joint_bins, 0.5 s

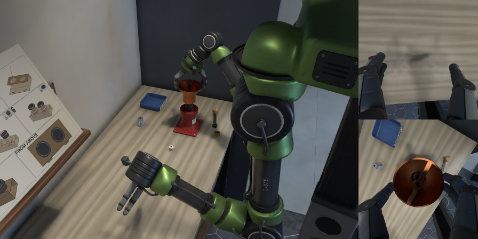R joints 13 12 122 26 -99 129, 548 -299 228, 17 -18 -97, -71 -70 1, 96, tips 0 -57 146, 12 56 147, -12 56 147. L joints 19 -14 133 46 -103 85, 419 243 150, 38 3 -93, 9 -100 1, 126, tips 0 75 145, 12 -74 147, -12 -74 147. Torso joints 705. Base. Camera -71 783 976, 42 -68 -60, -85 -53 1

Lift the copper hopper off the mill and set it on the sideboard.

128 154 141 133 93 146 164 128 128 128 128 128 128 128 128 128 128 128 128 128 128 128 255 128 128 128 128 128 128 128 128 128 128 128 128 128
